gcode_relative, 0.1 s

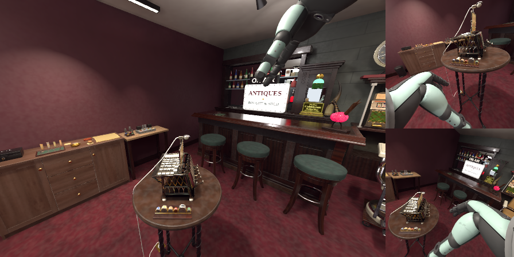R 302 -156 667, 27 40 -87, 82 -57 0, 81, tips 13 -10 103, 18 89 104, 3 90 105. L 327 -3 107, 37 -44 -82, -77 -64 0, 60, tips 13 11 103, 13 -87 104, 5 -37 62. Base. Head -6 15. Camera 85 -19 644, 96 -10 -27, -11 -99 -1

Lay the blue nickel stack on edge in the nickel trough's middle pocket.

T1 G91 G1 X0.4 Y1.1 Z0.0
T2 G91 G1 X0.2 Y0.6 Z0.4 A0.0 B0.0 C0.0 S60.2
M100 (base) 8.3 16.7 -1.6
